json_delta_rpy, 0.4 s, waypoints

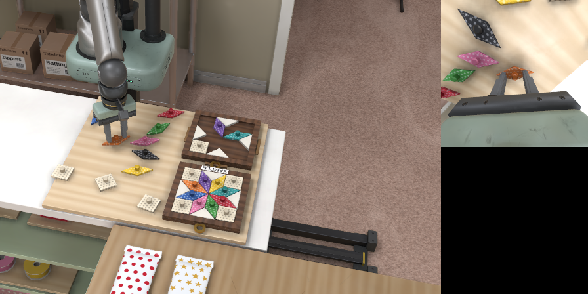R 436 172 39, 0 0 -100, 64 -77 0, 36. Camera 1719 621 1265, -73 -8 -68, -17 98 7

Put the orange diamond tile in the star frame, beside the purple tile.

{"arm": {"position": {"x": 0.2, "y": -0.2, "z": 0.1}, "grip": 0.00}}
